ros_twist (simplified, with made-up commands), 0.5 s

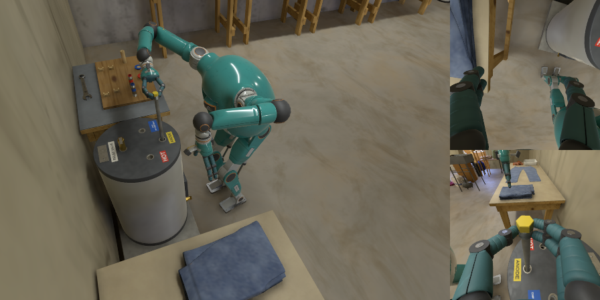R 437 -27 1091, 17 91 -38, 98 -18 1, 18, tips 0 -17 144, 12 18 146, -12 17 146. L 424 428 1029, 0 0 -100, 0 -100 0, 126, tips 0 75 145, 12 -74 147, -12 -74 147. Base. Camera 813 1166 2001, -38 -57 -73, -85 52 3

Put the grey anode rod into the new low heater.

right_twist: {linear: {x: 0.000, y: 0.001, z: -0.209}, angular: {x: 0.00, y: 0.00, z: 0.00}}
right_gripper: {position: 0.004}
right_thumb: {thumb_x: 0.000, thumb_y: 0.000, thumb_z: 0.000}
right_index: {index_x: 0.000, index_y: 0.000, index_z: 0.000}
right_middle: {middle_x: 0.000, middle_y: 0.000, middle_z: 0.000}
left_twist: {linear: {x: 0.000, y: 0.000, z: 0.000}, angular: {x: 0.00, y: 0.00, z: 0.00}}
left_gripper: {position: 0.126}
left_thumb: {thumb_x: 0.000, thumb_y: 0.000, thumb_z: 0.000}
left_index: {index_x: 0.000, index_y: 0.000, index_z: 0.000}
left_middle: {middle_x: 0.000, middle_y: 0.000, middle_z: 0.000}
cmd_vel: {linear: {x: 0.000, y: 0.000}, angular: {z: 0.000}}
